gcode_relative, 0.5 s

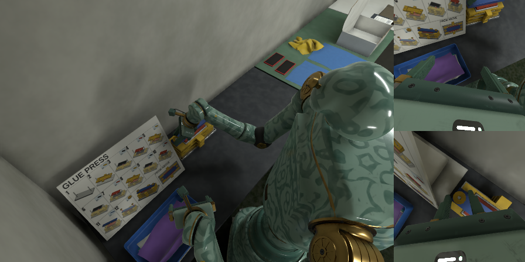R 540 -205 112, 48 15 -87, 30 -95 0, 40. L 400 109 214, 27 -57 -78, -90 -44 1, 110. Base. Camera 315 383 992, 13 -59 -80, -98 -21 0

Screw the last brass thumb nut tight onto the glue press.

T1 G91 G1 X0.2 Y0.1 Z0.0 A-0.1 B0.0 C21.3 S40.1
